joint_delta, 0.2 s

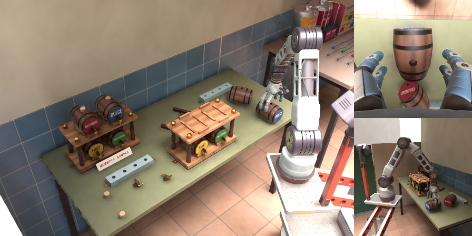R joints 92 26 116 0 38 -130, 284 -483 105, 0 0 -100, 79 62 0, 119, tips 18 -68 146, 18 68 147, -18 68 146, -18 -68 147. Torso joints 366. Base. Camera 925 1134 1329, -5 -78 -63, -100 6 0

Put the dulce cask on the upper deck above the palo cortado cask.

R500525506500469505501t500500500i500500500m500500500r500500499 B500500500
